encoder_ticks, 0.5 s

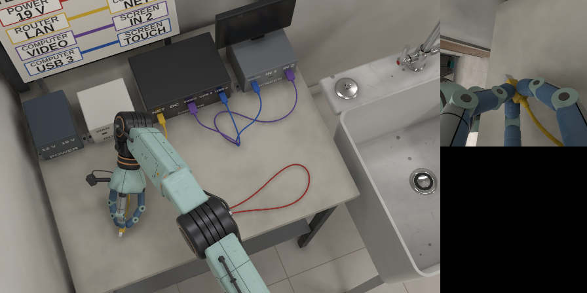R joints -5 57 48 -146 -106 -139, 490 180 51, -63 50 -60, 46 -38 -80, 6, tips 0 -7 145, 12 5 147, -11 5 147. Torso joints 182. Base. Camera 83 145 1454, 31 -18 -93, -48 -88 1
1995,2694,2594,386,844,461,6,0,-7,145,12,5,147,-11,5,147,182,0,0,2048

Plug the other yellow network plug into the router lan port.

2009,2612,2715,403,947,473,0,0,0,142,-6,0,138,5,0,138,182,0,0,2048
